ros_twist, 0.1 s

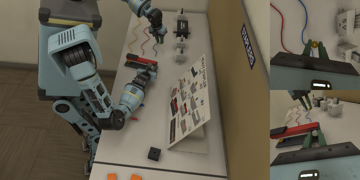R 435 27 49, 53 81 -26, 84 -55 0, 20. L 554 260 63, 24 6 -97, 68 -72 12, 24. Base. Camera 80 -1118 1087, 15 68 -72, 98 -21 0

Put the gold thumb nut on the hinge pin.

right_twist: {linear: {x: 0.000, y: 0.000, z: 0.000}, angular: {x: 0.00, y: 0.00, z: 0.00}}
right_gripper: {position: 0.000}
left_twist: {linear: {x: -0.059, y: -0.130, z: 0.015}, angular: {x: -0.58, y: 0.36, z: 0.00}}
left_gripper: {position: 0.000}
cmd_vel: {linear: {x: 0.000, y: 0.000}, angular: {z: 0.00}}
